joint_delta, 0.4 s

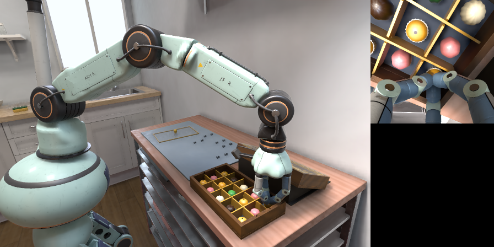R joints 48 57 60 7 58 -50, 417 -487 43, -1 1 -100, 100 -2 -1, 0, tips 0 -7 146, 8 4 146, -5 5 146. Torso joints 279. Base. Camera 28 -789 425, 44 84 -32, 87 -48 -8

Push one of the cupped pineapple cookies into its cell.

R501497505500499499500t500503499i496498498m504497498 B500500500
